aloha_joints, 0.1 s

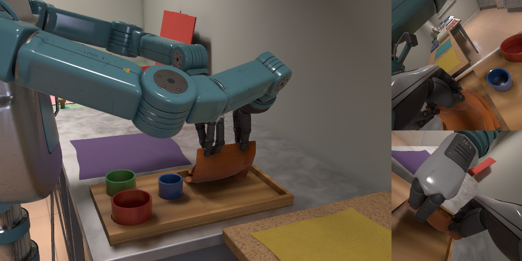R joints 72 19 -61 58 91 -72 -58, 571 -81 113, 0 1 -100, 7 100 1, 0, tips 18 39 124, 22 52 126, 8 48 124. L joints 79 10 -86 81 76 -51 -5, 481 -91 113, 0 0 -100, -27 96 0, 0, tips 15 -38 124, 22 -52 126, 6 -53 125. Torso joints 333. Base. Camera 190 -990 498, 26 90 -34, 96 -28 0
[1.377, 0.181, -1.499, 1.413, 1.329, -0.896, -0.088, 0.00, 0.015, -0.038, 0.124, 0.022, -0.052, 0.126, 0.006, -0.053, 0.125, 1.249, 0.333, -1.068, 1.016, 1.589, -1.262, -1.013, 0.00, 0.018, 0.039, 0.124, 0.022, 0.052, 0.126, 0.008, 0.048, 0.124, 0.333, 0.000, 0.000, 0.000]

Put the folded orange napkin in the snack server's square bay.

[1.332, 0.090, -1.515, 1.292, 1.303, -0.853, -0.119, 0.00, 0.019, -0.070, 0.108, 0.019, -0.029, 0.114, 0.005, -0.042, 0.119, 1.212, 0.352, -1.053, 0.955, 1.598, -1.255, -1.110, 0.00, 0.019, 0.072, 0.108, 0.018, 0.027, 0.113, 0.005, 0.039, 0.119, 0.333, 0.000, 0.000, 0.000]
